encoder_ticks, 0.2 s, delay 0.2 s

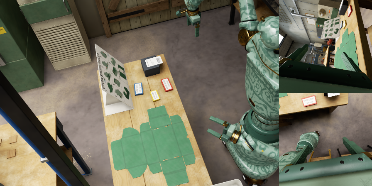R joints 26 139 -19 112 163 -93 29, 324 -469 1148, 0 0 -100, 0 -100 0, 110. L joints 11 40 -21 126 89 -22 -129, 473 109 989, 62 -79 3, 6 1 -100, 110. Torso joints 290. Base. Camera 882 823 2316, -7 -63 -78, -95 29 -15
2347,3629,1830,3324,3905,986,2378,110,2172,2507,1806,3479,3061,1796,577,110,290,0,0,2048

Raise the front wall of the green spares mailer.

2347,3629,1830,3324,3904,986,2378,110,2056,2545,1881,3499,3251,1668,556,110,290,0,0,2048
